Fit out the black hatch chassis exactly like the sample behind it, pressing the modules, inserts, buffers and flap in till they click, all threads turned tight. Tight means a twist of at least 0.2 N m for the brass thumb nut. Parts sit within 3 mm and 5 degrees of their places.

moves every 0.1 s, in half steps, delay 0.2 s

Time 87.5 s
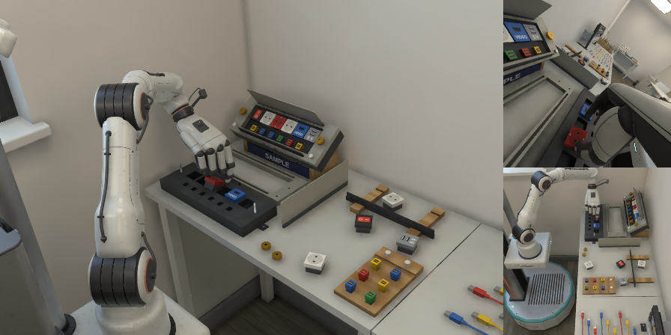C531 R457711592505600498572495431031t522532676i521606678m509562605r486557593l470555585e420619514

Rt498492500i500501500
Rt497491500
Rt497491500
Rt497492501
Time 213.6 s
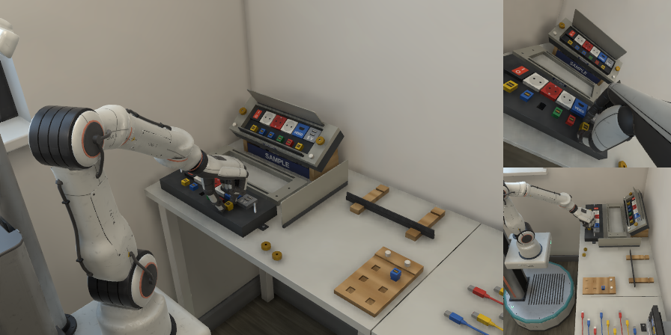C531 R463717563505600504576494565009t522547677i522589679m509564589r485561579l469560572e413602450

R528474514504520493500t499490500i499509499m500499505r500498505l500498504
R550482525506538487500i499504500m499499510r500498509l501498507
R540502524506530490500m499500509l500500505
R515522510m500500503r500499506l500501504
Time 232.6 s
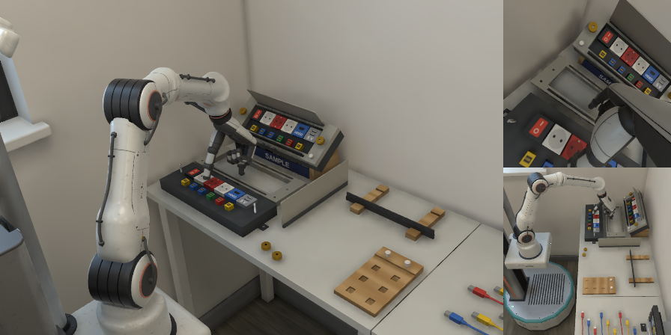C531 R461714606477594476567533566086t521494676i521639678m509562606r486557594l470555584e429611501

R541486533530500468500
R542496537534500464500
R533508532532500467500
R527516526528500471500
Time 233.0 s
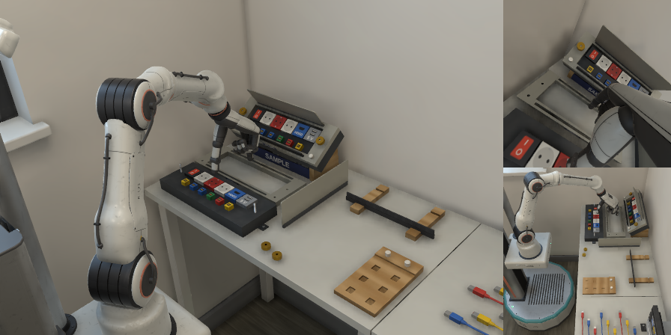C531 R470713614498600496571504570085t521494676i521639678m509562606r486557594l470555584e427609497

R520520520524500479500
R511526512517500483500
R506522505512500489500
R502514501
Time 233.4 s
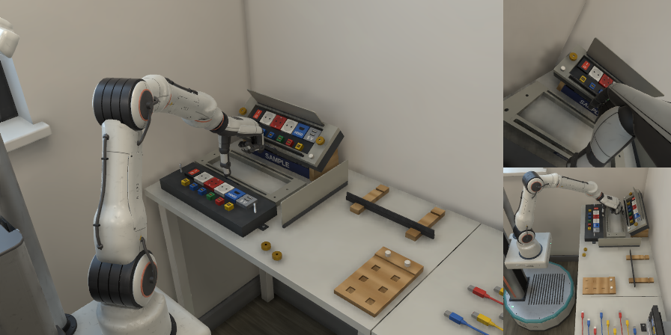C531 R475717619512599510570484569085t521494676i521639678m509562606r486557594l470555584e426609497

R501506498503500497500
hold
R500500497500500500500
hold
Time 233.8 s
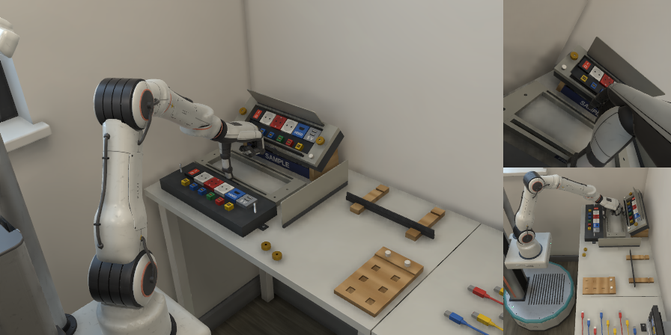C531 R475719620514598513570480569085t521494676i521639678m509562606r486557594l470555584e426610498

hold
R501500498t500494500i500506499
R504506501
R506514502497500503500
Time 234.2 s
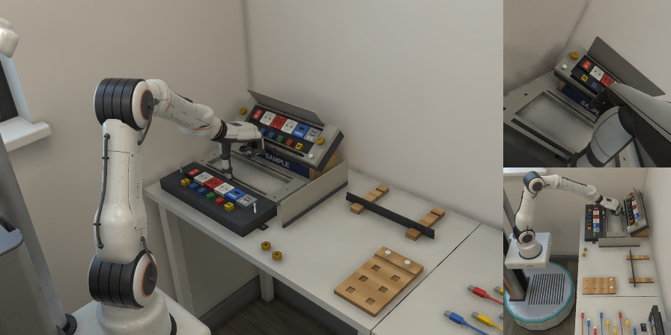C531 R475719620514598513570481569089t521492676i521642678m509562606r486557594l470555584e426610498

R504520501495500506500t500499500
R504522501491500511500
R506524502484500515500
R505518504485500514500
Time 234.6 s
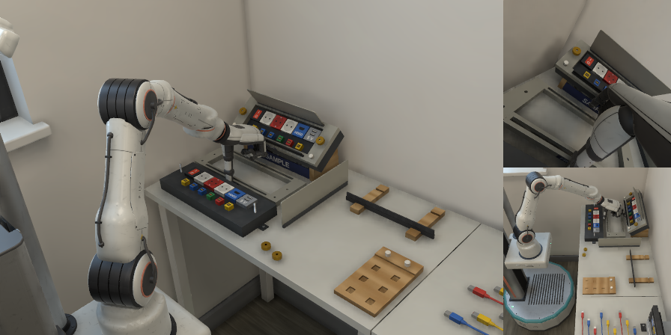C531 R476725621508599507571490570095t521487676i521645677m509562606r486557594l470555584e428612502

R502514501491500511500
R501506498496500507500
Rt500502501
R501498498500500500500
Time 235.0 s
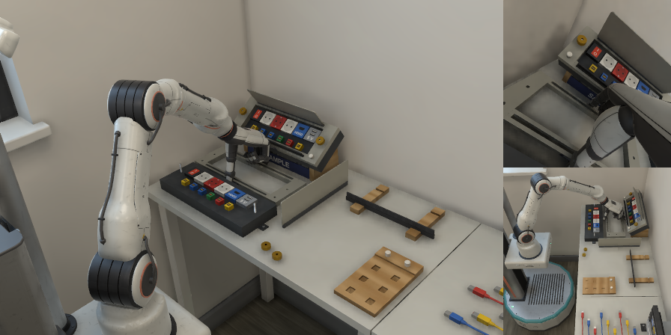C531 R476728621501600500571500570097t521486676i521646677m509562606r486557594l470555584e430614506

hold
Rt500504501
R500496497t500521504i500482504m500500498r500501498l500500498
Rt501538505i501464506m500499495r500500496l500500496
Rt501551503i502451504r500500496l501501496
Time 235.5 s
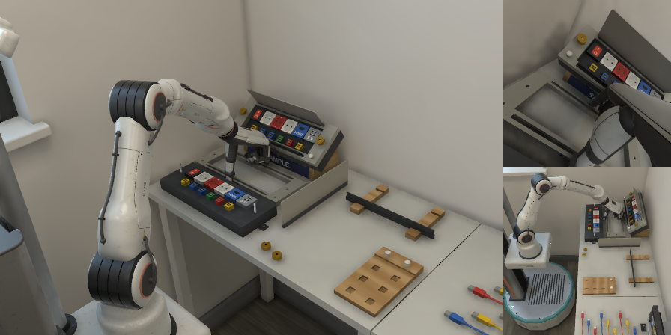C531 R476728621501600500571500570095t521487676i521646677m509562605r486557594l470555584e430615506

Rt501550503m500500495r500500496l501501496
Rt501551502i502450504m500500495r500500496l501501496
Rm500500496r500500496
Rt502552502m500500496r499501496l500501497
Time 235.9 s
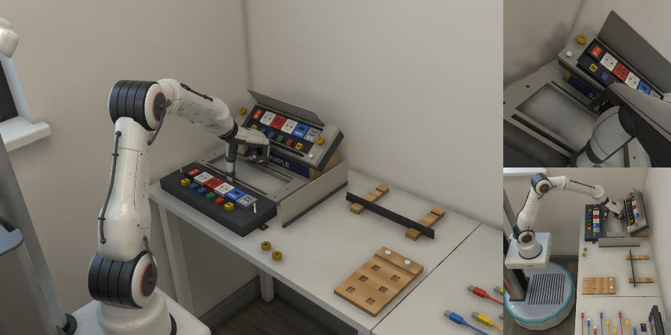C531 R476728621501600500571500570091t521490677i521642678m509561598r486557588l470556578e430615506

Rt502550502i502450504m500500496r499501496l500501497
Rm500500496r500501496l500501497
Rm500501496r500501497l500501497
hold
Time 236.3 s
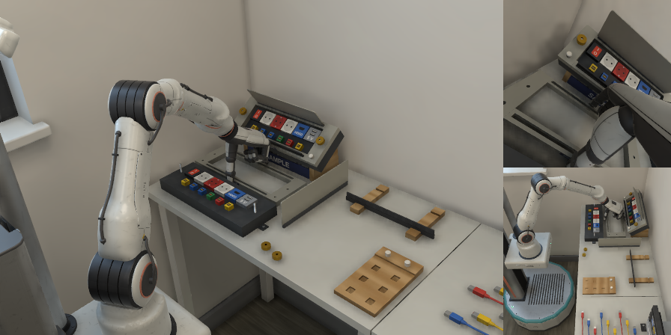C531 R476728621501600500571500570091t521491677i521644678m509561593r486558583l470558575e430614506

R497494495504500495500m500502498r499502498l500501499
R494484492509500489500
R491474489516500485500
R492466488520500480500t501548501i502450503m500501499r500502499
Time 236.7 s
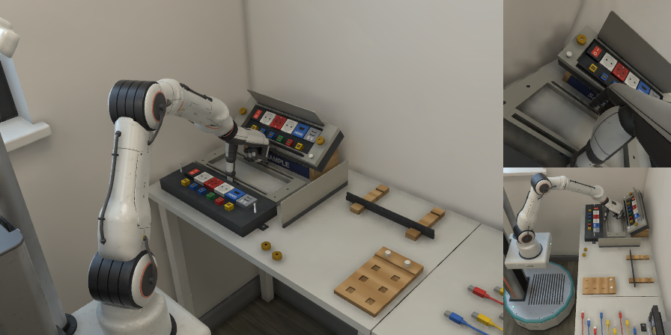C531 R476727621503600502571496570090t522492677i521644678m509563590r486559580l469559572e429613504

R494472489517500480500t501528497i502477498
R492462493516500485500t504562478i507447476
R492464491512500489500t504553479m500500501
R495476493t498491502i498506502m500499505r500499503l501499503
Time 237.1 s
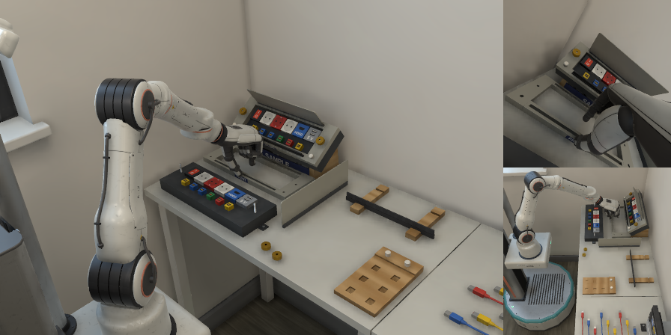C531 R475719620517597516569476569012t523544677i524589680m509564589r486561580l469559572e425609497

R498492496t499492503i499504503m500498517r500496514l501496512
Rt499494503i499503503
Rt500501501i500497501
Rt500505500i500495500
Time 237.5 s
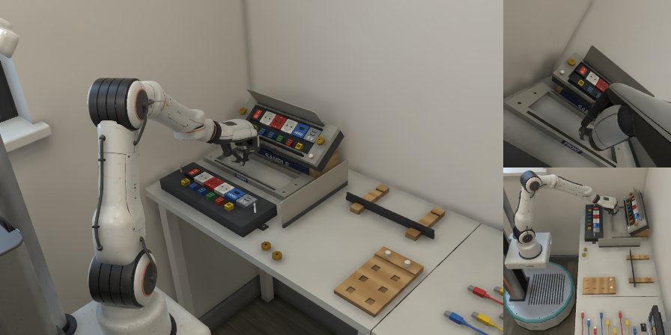C531 R474716619520596520568472568000t522552676i523579678m509562601r486558589l470556580e424608495

Rt500506500
hold
Rt501512496i502486495m500500498r500500499l501500499
Rt501510496i502488496m500499495r500500496l501501496
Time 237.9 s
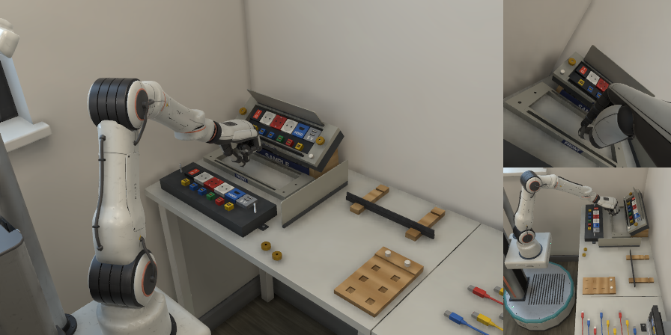C531 R474716619520596520568472568000t521557677i523575679m509562606r486557593l470555584e424608495

Rt500506498i501493498r500500496l502501496
Rt500503499i501497499m500500497r500500497l501500498
Rt500486502i499514503m500501500r500500501l501500500
R500496497499500502500t500458502i498538503m500500503r500500503l500500502
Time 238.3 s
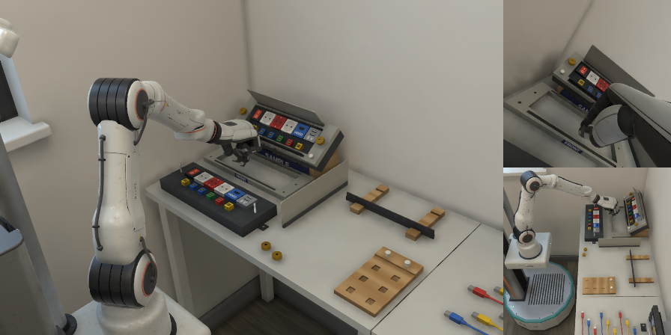C531 R474716619520596520568472568000t521557677i523574679m509561601r486557590l471556581e424608495

Rt500445499i498554501m500500505l500500503
R498496496497500503500t500457498i499547497r500500503
R498494496496500505500l500500502
R498492496495500506500i500510498
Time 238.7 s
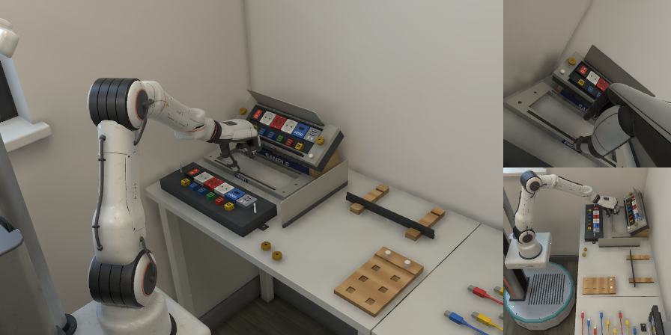C531 R474716619519596518568474568069t522504678i522626680m509562605r486557593l470556583e424608495

R500492494493500508500i500502499
R500494494493500508500t500501500i500500499
R498492496493500508500t500501500
R497492495492500509500
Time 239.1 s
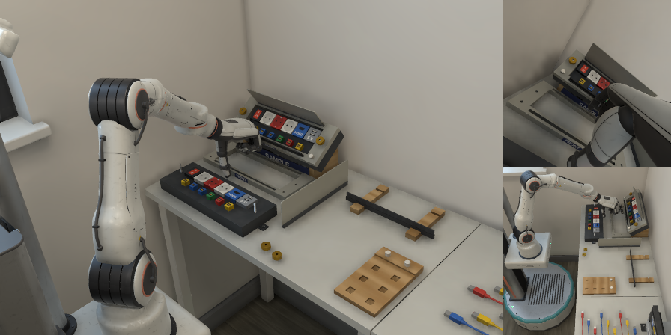C531 R473715618515598514570480569081t521497677i522635678m509562606r486557594l470556584e425608495

R498492493489500509500
R498492493489500509500
R498494493489500512500
R497494495489500512500
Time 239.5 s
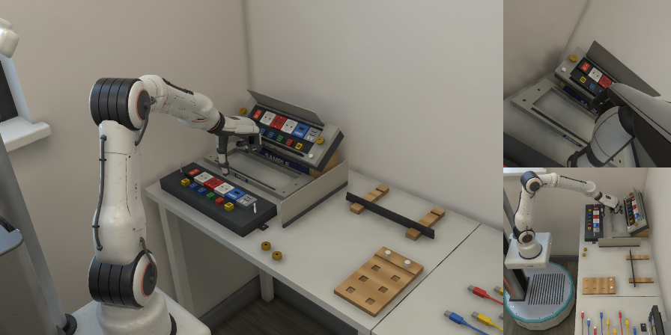C531 R472714617508599507571489570080t521498677i522635678m509562606r486557594l470556584e425608495

R497494495489500512500
R497496495489500512500
R498496493489500512500
R498496493488500514500
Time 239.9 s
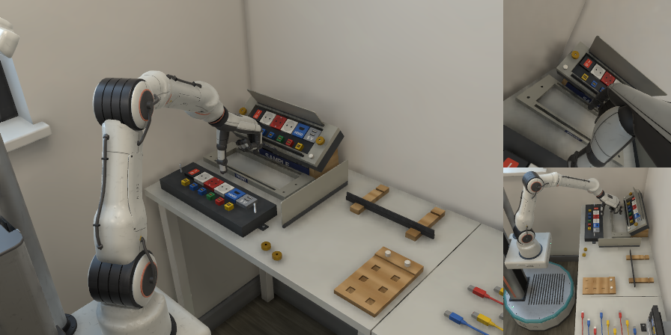C531 R471713616499600499571501570080t521498677i522635678m509562606r486557594l470556584e427609497

R498498493488498511500
R495498493488498511500
R495498493489500512500
R498500493491500511500
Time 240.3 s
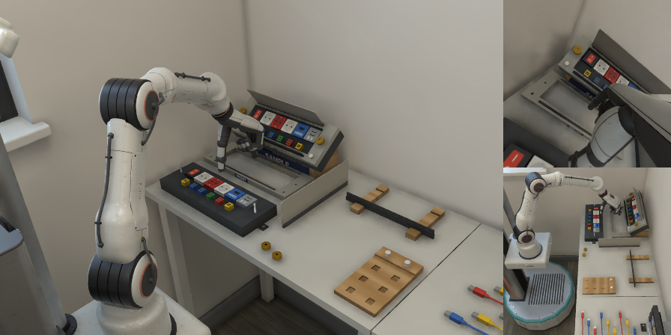C531 R469713614490599488570516570080t521498677i522635678m509562606r486557594l470556584e429611501

R500500494491500511500
R497500495491500511500
R497502495492500509500
R497500495493500508500
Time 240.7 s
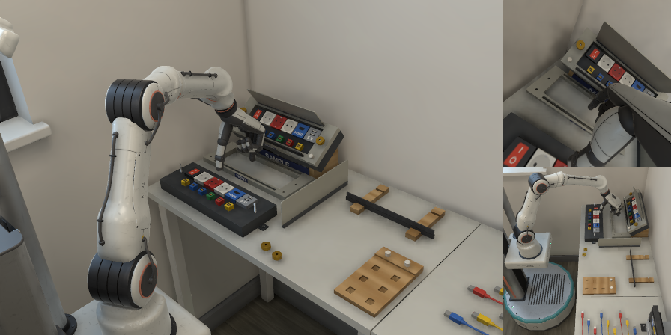C531 R468713613482597482569525568080t521498677i522635678m509562606r486557594l470556584e431613504

R498500496495500506500
R498500496495500506500
R500498494496500505500
R501500496497500503500
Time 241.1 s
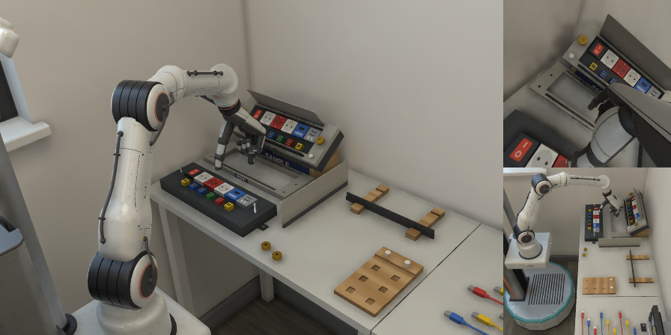C531 R467714612477595477567533567080t521498677i522635678m509562606r486557594l470556584e432615507

R500498497499500502500
R500498497499500502500
hold
hold
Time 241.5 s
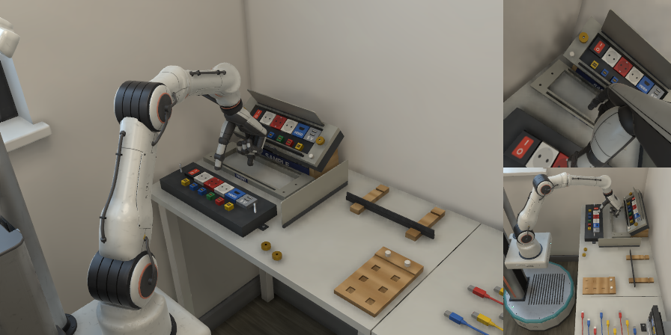C531 R467714612475593475566535566080t521498677i522635678m509562606r486557594l470556584e433616508

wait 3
R503498497
hold
R500498497
hold
